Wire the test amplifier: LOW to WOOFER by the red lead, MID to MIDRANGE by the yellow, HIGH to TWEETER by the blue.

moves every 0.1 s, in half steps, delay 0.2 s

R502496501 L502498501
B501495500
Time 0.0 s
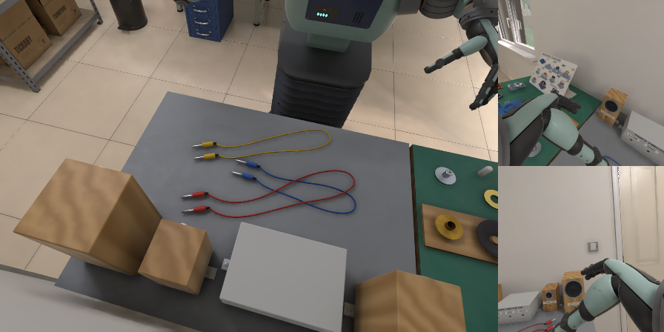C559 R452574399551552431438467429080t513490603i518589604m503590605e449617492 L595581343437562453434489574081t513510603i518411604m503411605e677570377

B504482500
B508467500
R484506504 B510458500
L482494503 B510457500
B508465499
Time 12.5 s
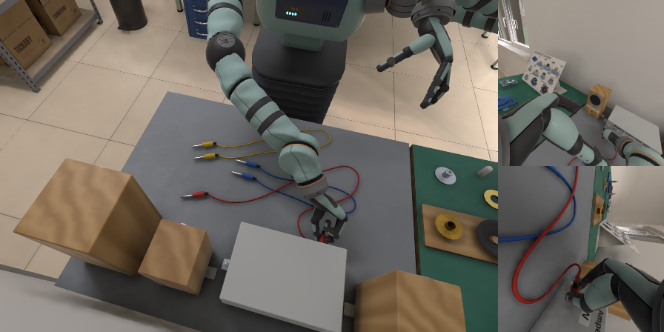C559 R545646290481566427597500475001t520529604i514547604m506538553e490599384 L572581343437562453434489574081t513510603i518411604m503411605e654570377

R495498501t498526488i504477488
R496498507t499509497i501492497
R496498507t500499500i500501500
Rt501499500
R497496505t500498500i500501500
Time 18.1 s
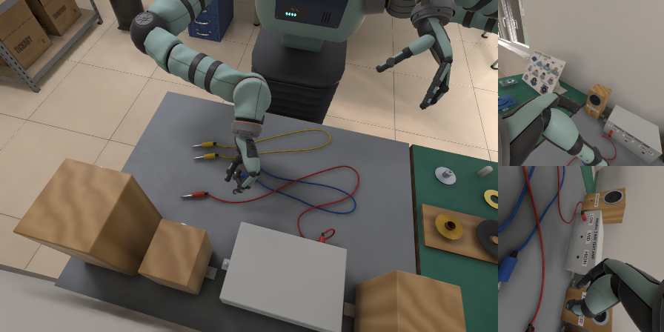C559 R490637321444578472543498410012t512521605i513557606m505536562e444597399 L572581343437562453434489574081t513510603i518411604m503411605e655570377

R465528504503528499500
R486514501502514501500
R496504502500506500500
hold
hold
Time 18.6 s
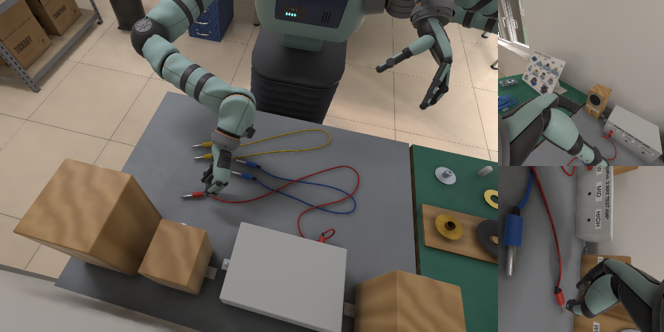C559 R478645323440579489518500402012t512522605i513557606m505536562e445601400 L572581343437562453434489574081t513510603i518411604m503411605e655570377

R499498502
hold
R493504500
R487514499
R488530497500502500500
R491540499500504500500e508516498
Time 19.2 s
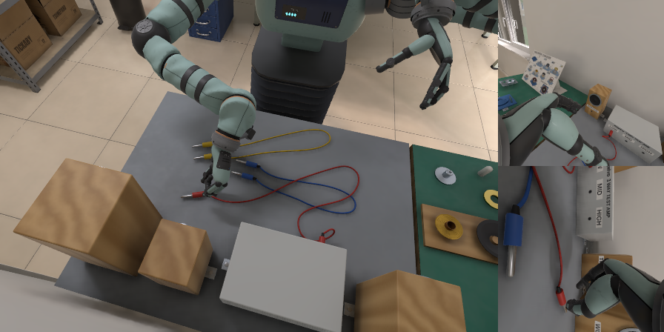C559 R477646323440579489517500402012t512522605i513557606m505536562e445601400 L572581343437562453434489574081t513510603i518411604m503411605e655570377

R496532502
R501516503
hold
Rt501500500
hold
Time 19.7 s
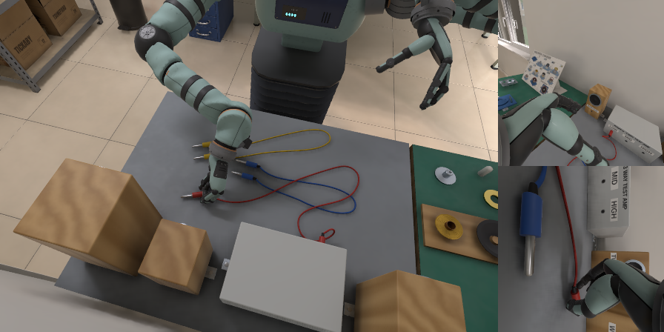C559 R476654322440579491515500401012t512522605i512557606m505536562e446604400 L572581343437562453434489574081t513510603i518411604m503411605e655570377

hold
R499500502t501505500i501493500
R497500501
Ri501493500
Rt500505500i501491499
Rt500505500i501490499
